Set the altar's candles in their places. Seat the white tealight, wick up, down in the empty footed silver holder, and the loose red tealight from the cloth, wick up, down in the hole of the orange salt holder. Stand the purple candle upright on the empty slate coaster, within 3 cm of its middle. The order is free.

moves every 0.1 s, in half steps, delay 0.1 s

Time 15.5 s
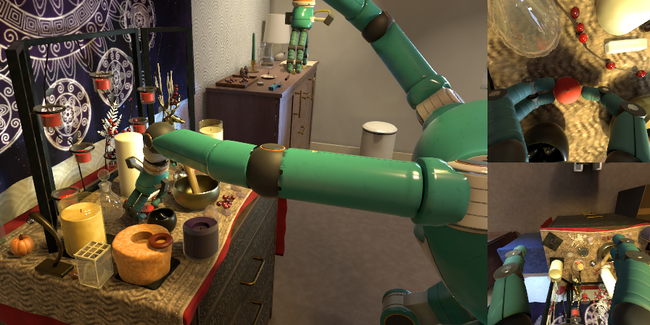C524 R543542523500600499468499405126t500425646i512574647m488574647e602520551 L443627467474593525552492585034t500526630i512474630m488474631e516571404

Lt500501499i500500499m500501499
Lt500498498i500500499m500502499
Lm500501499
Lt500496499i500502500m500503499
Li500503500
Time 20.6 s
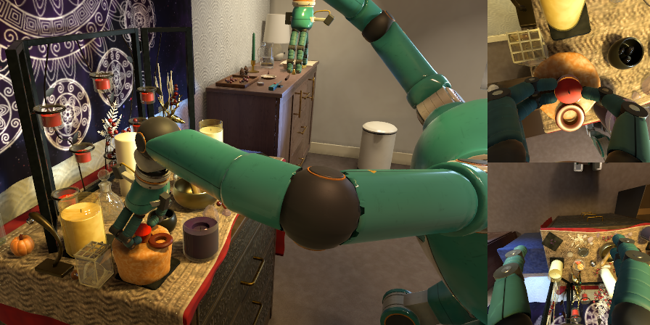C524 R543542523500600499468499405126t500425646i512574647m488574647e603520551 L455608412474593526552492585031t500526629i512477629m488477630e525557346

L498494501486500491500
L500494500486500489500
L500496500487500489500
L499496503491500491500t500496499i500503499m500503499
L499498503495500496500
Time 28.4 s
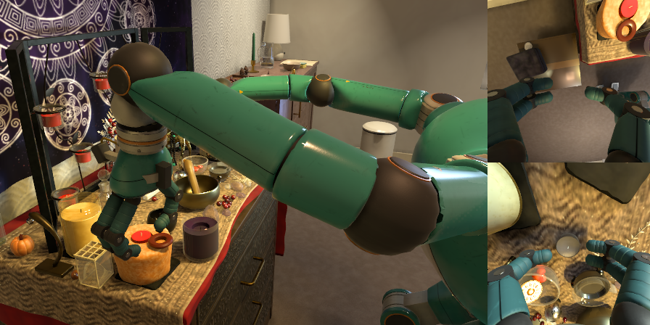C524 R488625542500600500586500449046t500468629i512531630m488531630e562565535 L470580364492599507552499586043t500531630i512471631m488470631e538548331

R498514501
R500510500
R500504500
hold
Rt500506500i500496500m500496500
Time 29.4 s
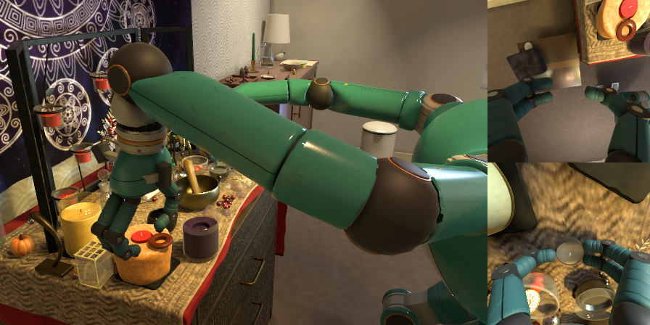C524 R487629542500600500586500449035t500474629i512526630m488526630e562567535 L470580364492599507552499586043t500531630i512471631m488470631e538548331

Rt500498500i500500501m500500501
Rt500500499i500499499m500499499
Rt500502499
Rt500502499m500498499
Rt500504499i500497500m500497500
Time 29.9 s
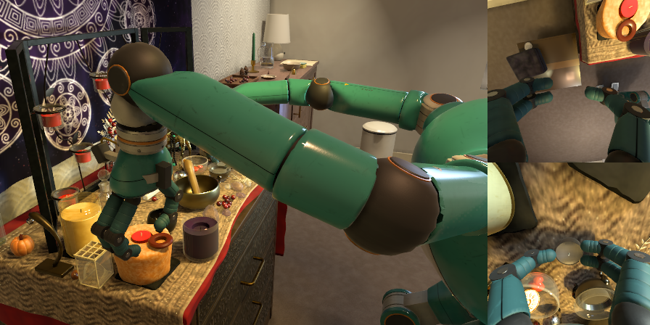C524 R487629542500600500586500449033t500474629i512524630m488524630e562567535 L470580364492599507552499586043t500531630i512471631m488470631e538548331

Rt500503499i500497500
hold
Rt500503499i500497499m500497499
R500494500
R500486500500498500500
R500470496500494500500
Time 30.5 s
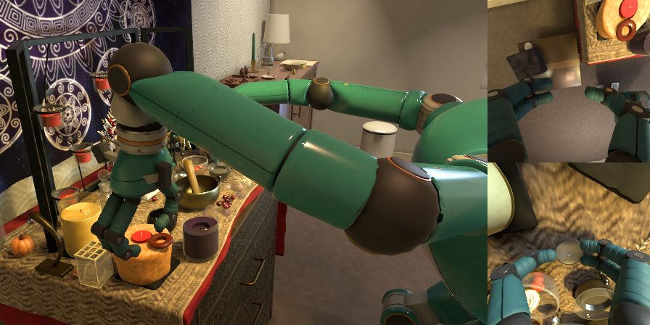C524 R487628542500600500586500449031t500475629i512523631m488523631e562566535 L470580364492599507552499586043t500531630i512471631m488470631e538548331

R502456490500490500500
R502442479500482500500
R501432463500476500500
R497432441499470498500
R495438424499468498500
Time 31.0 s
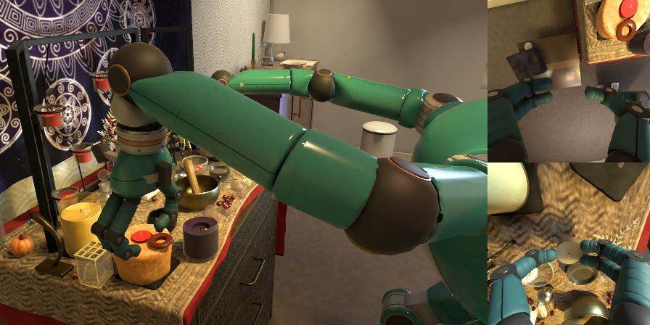C524 R488615537499600500592501461031t500475629i512523631m488523631e563559535 L470580364492599507552499586043t500531630i512471631m488470631e538548331

R492452419500470500500
R488464425500474500500
R491478444499480498500
R492488463500486500500
R495496482500494500500
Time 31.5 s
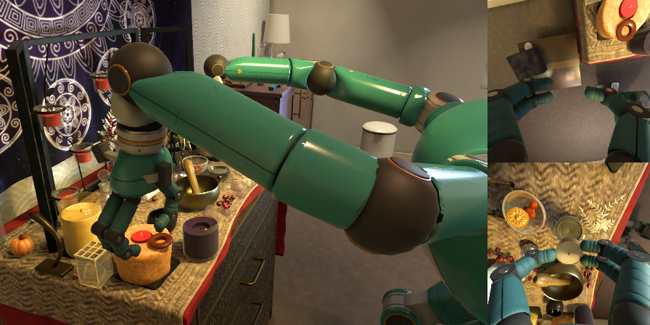C524 R485603518500600500599500486031t500475629i512523631m488523631e559553525 L470580364492599507552499586043t500531630i512471631m488470631e538548331

hold
hold
hold
hold
R502506504
R502516508
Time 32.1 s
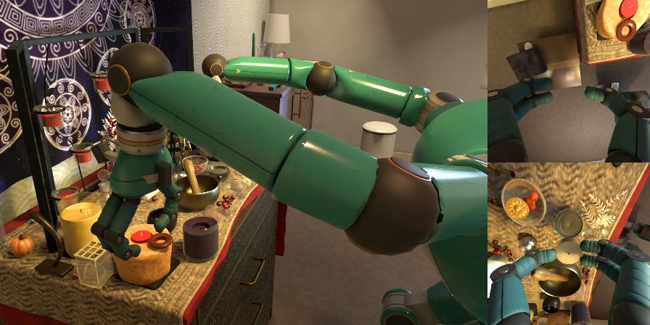C524 R485603516500600500599500488031t500475629i512523631m488523631e559553523 L470580364492599507552499586043t500531630i512471631m488470631e538548331

R502528513
R504538516
R504544516
R505544513
R504538507
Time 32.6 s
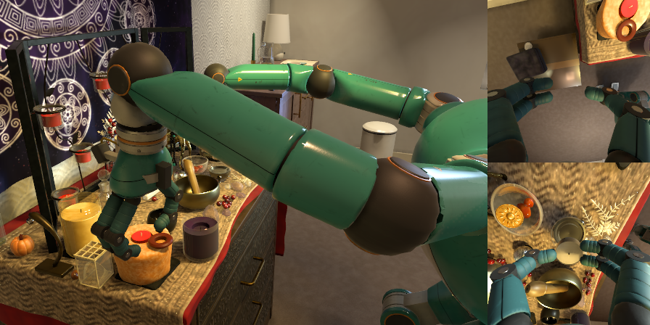C524 R486611519500600500599500488031t500475629i512523631m488523631e560557528 L470580364492599507552499586043t500531630i512471631m488470631e538548331

R502530504
R500522500
R500516500
R499510498
R500508500
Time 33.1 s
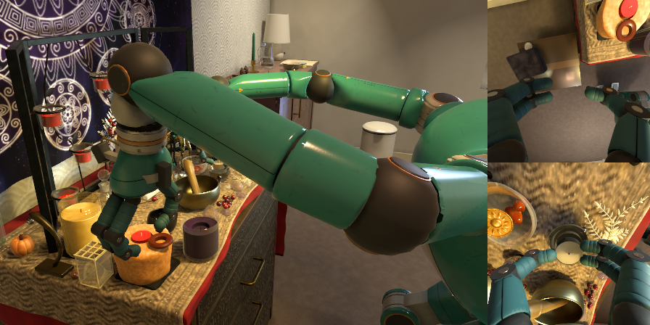C524 R486618520500600500599500488031t500475629i512523631m488523631e560560530 L470580364492599507552499586043t500531630i512471631m488470631e538548331

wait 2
Rt500502499i500498499
Rt500501500i500499500m500499500
Rt500499500i500501500m500501500
Rt500498500i500502500m500502500
Rt500496500i500504500m500504500
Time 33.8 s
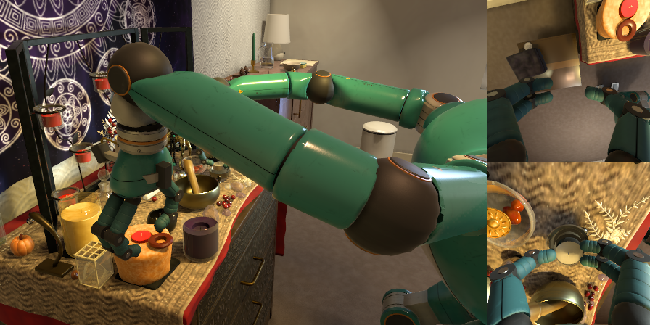C524 R486619520500600500599500488032t500474629i512523631m488523630e560561530 L470580364492599507552499586043t500531630i512471631m488470631e538548331

Rt500495501i500505500m500505500
Rt500495501i500506500m500506500
Rt500496501i500506500m500506500
Rm500503501
Rt500497500i500501500m500501500
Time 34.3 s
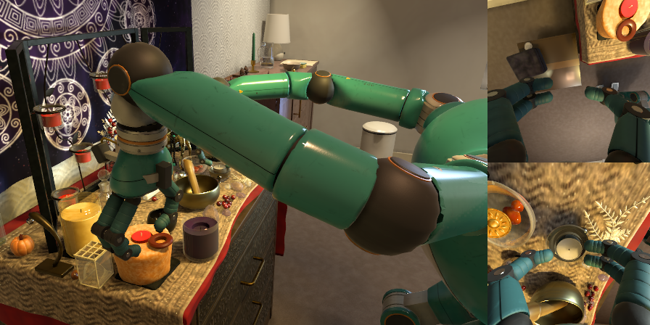C524 R486619520500600500599500488043t500469629i512529630m488529630e560561530 L470580364492599507552499586043t500531630i512471631m488470631e538548331

Rm500499500
Rt500500501i500499500
hold
Rt500503500i500497500m500497500
hold
R500500500t500503499
R499496498500498500500t500503499
R500490496500496500500
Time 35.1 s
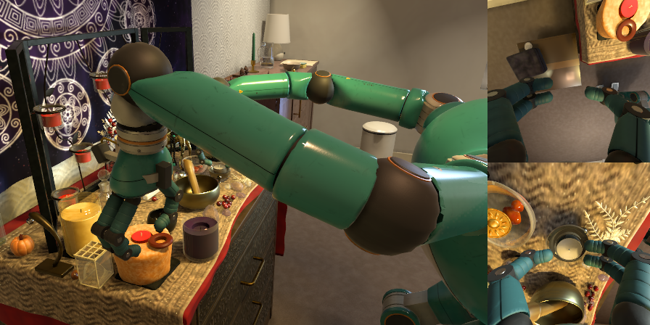C524 R486619520500600500599500488041t500470629i512528630m488528630e560561530 L470580364492599507552499586043t500531630i512471631m488470631e538548331

R503480485499490503500t500499500i500501500m500502500
R508472471500482504500t500495501i500505501m500505501
R510468450500470504500t500492505i500508505m500508505e506468504
R511466429500458504500t500497502i500504501m500504501
R509468412501450506500t500495506i500509511m500510511
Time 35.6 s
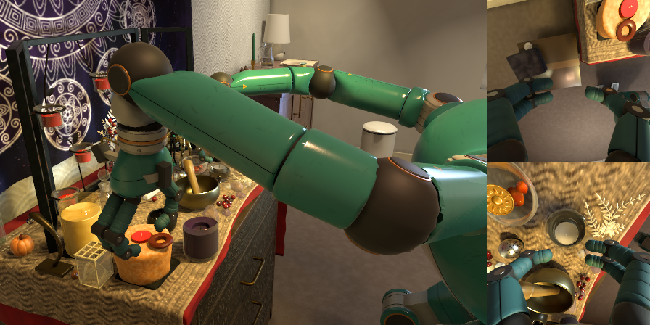C524 R487614514497600500600503503047t500467630i512532632m488531632e561556531 L470580364492599507552499586043t500531630i512471631m488470631e538548331

R508470402500446509500t500496505i500504505m500504505
R505474396503442510500t500488513i500510512m500511512
R502476394505440509500t500485510i500515507m500514507
R496478392505442509500t500480507m500514505
R494480393505442509500i500514502m500514502
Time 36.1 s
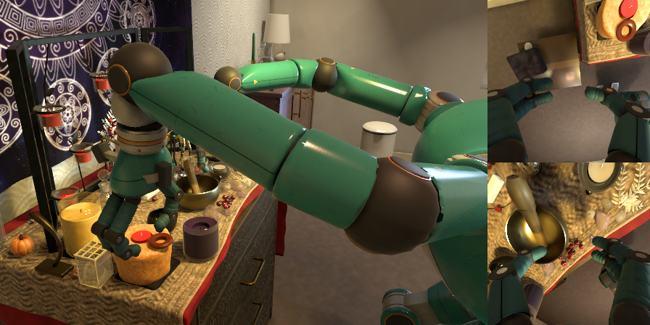C524 R489606487490599500585509552074t500455644i512545645m488546645e560551524 L470580364492599507552499586043t500531630i512471631m488470631e538548331

R493480394505442511500t500491500
R491482395507442510500
R488484394510442511500m500502500
R490484393510442511500
R490486393510444511500
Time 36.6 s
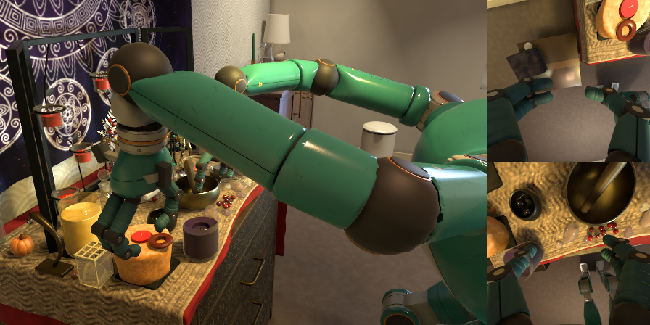C524 R486601458481598498544510589102t500440645i512559647m488559647e555549506 L470580364492599507552499586043t500531630i512471631m488470631e538548331

R491486395512446510500
R494488404512452510500
R495490420509460509500
R495494442505474506500
R497496463504486503500
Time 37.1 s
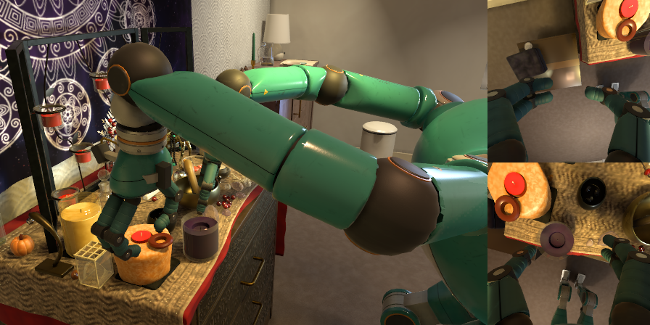C524 R484597431474597498497502600102t500440645i512559647m488559647e555550481 L470580364492599507552499586043t500531630i512471631m488470631e538548331

R498498483501494502500
hold
hold
hold
R500500500
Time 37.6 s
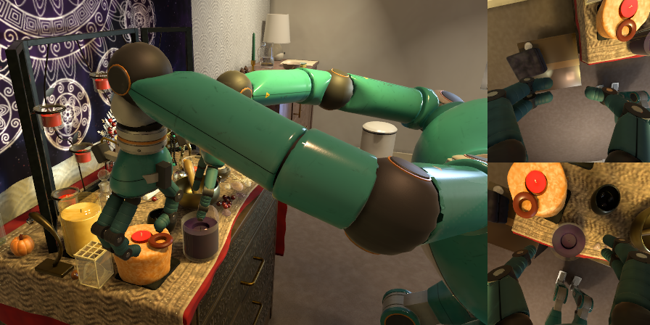C524 R483597426473596497491500600102t500440645i512559647m488559647e556551475 L470580364492599507552499586043t500531630i512471631m488470631e538548331

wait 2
R500506500
R497516499i500499500m500499500
R497530499
R496540497t500501500i500501500
R496546500t500505501i500498501m500497501
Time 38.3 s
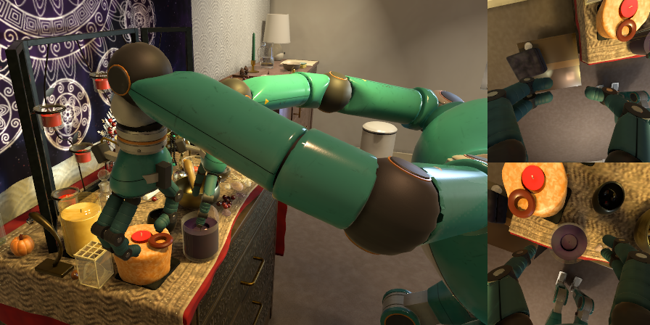C524 R483601426473596497491500600101t500440645i512558647m488559647e556552476 L470580364492599507552499586043t500531630i512471631m488470631e538548331

R497550499t500503500i500497500m500497500
R499546498t500505501i500495501m500495501
R499538498t500501500i500499500m500498500
R500526500t500502500i500499500m500498500
R500516500t500508500i500494500m500494500
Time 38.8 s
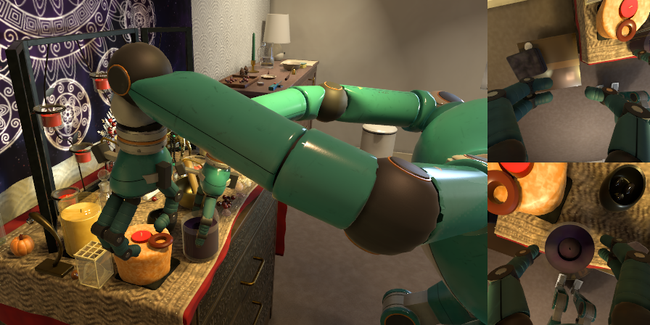C524 R482613426473596497491500600093t500445646i512555647m488555647e554558477 L470580364492599507552499586043t500531630i512471631m488470631e538548331

R500506500t500500499i500500499m500499500
Rt500506500i500495500m500495500
Rt500495500i500502500m500503500
Rt500501500i500497500m500497500
Rt500502500i500496500m500496500
Rt500505500i500496500m500496500
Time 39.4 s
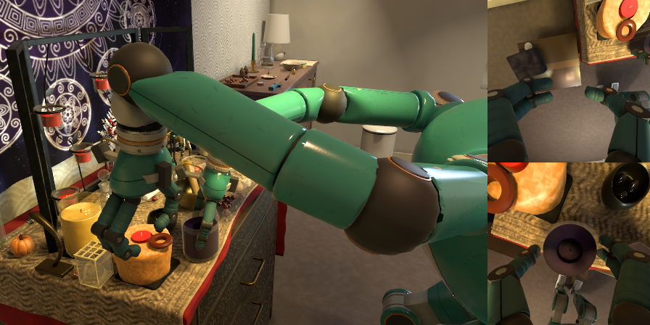C524 R482614426473596497491500600087t500447646i512552647m488551647e554559477 L470580364492599507552499586043t500531630i512471631m488470631e538548331

Rt500504500i500496500m500496500
Rt500503500i500496500m500496500
Ri500496500
Rt500502500i500496499m500496498
Rt500502500i500496497m500501500
Rt500503499
Rt500503500i500497501m500496501
Rt500510499i500491501m500489499
Rt500518498i500484500m500483498
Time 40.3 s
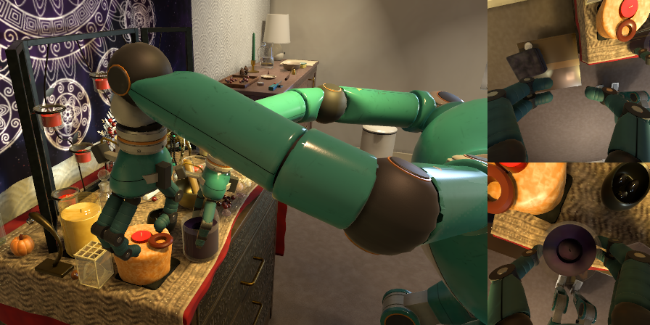C524 R482614426473596497491500600075t500454645i512545646m488546647e554559477 L470580364492599507552499586043t500531630i512471631m488470631e538548331

Rt500519498i500483499m500483498
Rt500522497i500482496m500482496
hold
hold
R501494502
R503486505
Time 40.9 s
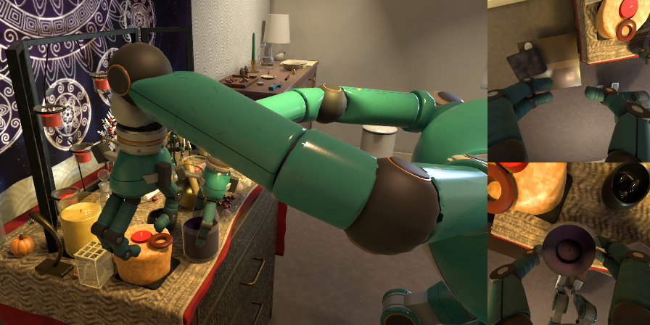C524 R482614426473596497491500600071t500455645i512543645m488544645e554559477 L470580364492599507552499586043t500531630i512471631m488470631e538548331

R504474516
R507464528
R515452546
R521448563
R524448582
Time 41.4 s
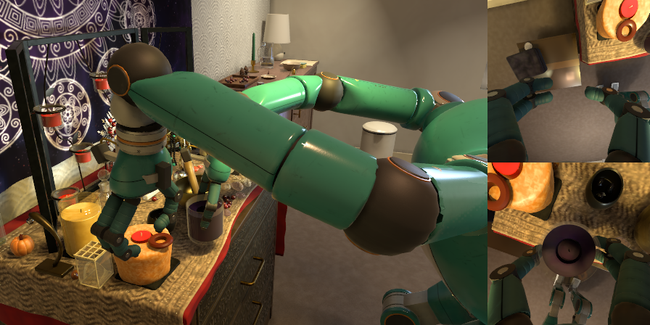C524 R485606434472596497491500600071t500455645i512543645m488543645e554554486 L470580364492599507552498586043t500531630i512471631m488470631e538548331

R529454591e515458603
R531460599
R531470603
R530480606
R530488606
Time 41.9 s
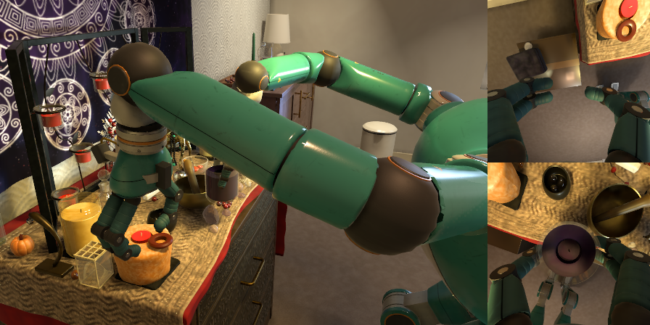C524 R493596460472596497491500600071t500455645i512543645m488544645e558545514 L470580364492599507552498586043t500531630i512471631m488470631e538548331

R531492608
R531496608
R528502607e551500582
R528506607e554500575
R528506607
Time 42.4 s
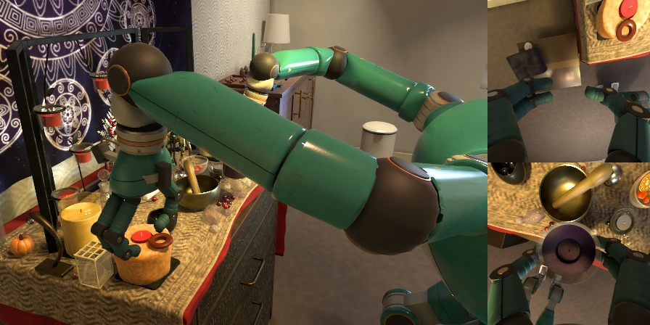C524 R501596489472596497491500600071t500455645i512543645m488544645e570545540 L470580364492599507552498586043t500531630i512471631m488470631e538548331

R529508609
R528510607
R526510608
R526510608 L500500500
R525512606501500497500e562508542
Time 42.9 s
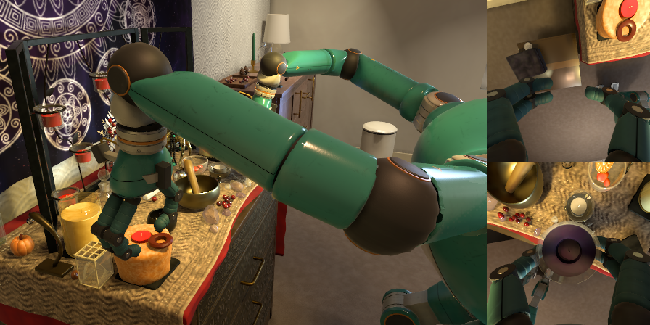C524 R508599519472596497491500600071t500455645i512543645m488543645e587548558 L470580364492599507552498586043t500531630i512471631m488470631e538548331

R524514604e556506534
R523514603e551510530
R523514598e549510526
R522516590
R516512575
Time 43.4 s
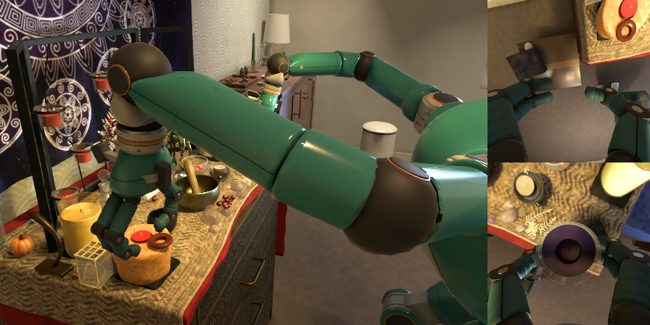C524 R515603547473596497491500600071t500455645i512543645m488543645e602551567 L470580364492599507552499586043t500531630i512471631m488470631e538548331

R515512560
R509508540
R507506526
R504500512
hold
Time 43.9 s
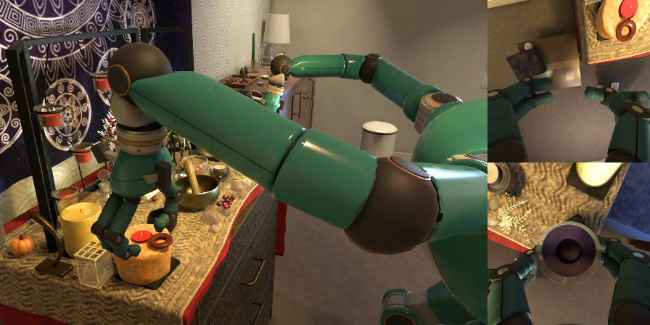C524 R518606559473596497491500600071t500455645i512543645m488544645e608553570 L470580364492599507552499586043t500531630i512471631m488470631e538548331

hold
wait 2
R497502499
R498508501
R498518501
R498522501
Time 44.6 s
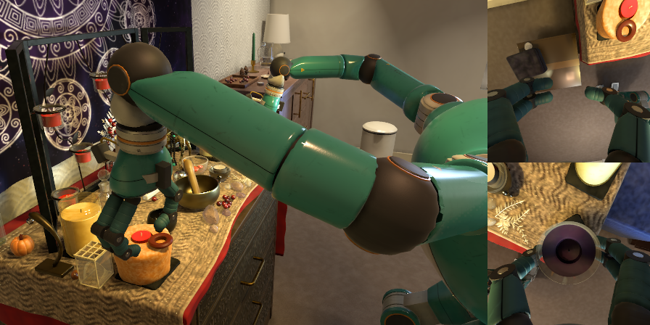C524 R518608559473596497491500600071t500455645i512543645m488543645e608554570 L470580364492599507552499586043t500531630i512471631m488470631e538548331

R498522501
R500518500
R500512500
R500504500
hold
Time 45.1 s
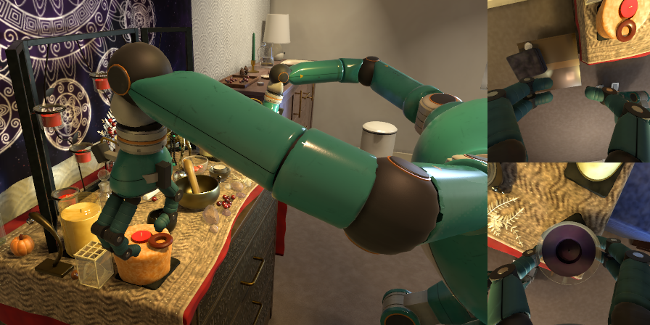C524 R517613560473596497491500600071t500455645i512543645m488543645e608555570 L470580364492599507552499586043t500531630i512471631m488470631e538548331

Ri500484499m500484498
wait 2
R500504500t500511499i500492499m500491499
Rt500499500i500499500m500499500
Rt500498500i500501501m500501501
Rt500497500i500502501m500502501
